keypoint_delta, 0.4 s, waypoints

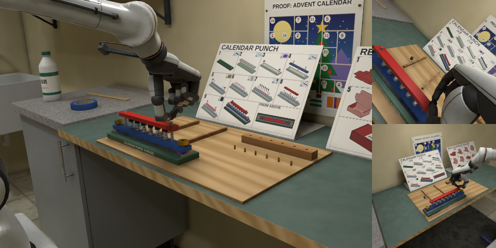R -50 258 931, 3 100 3, 52 -4 86, 1, tips 25 49 154, 26 81 156, 9 63 90, -14 60 80, -31 60 72. Base. Camera 1229, -1 28 96, 100 5 0

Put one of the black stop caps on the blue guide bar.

R501504501500499503496500496t501507497i501493496m500500500r500500500l501499501 B500500500
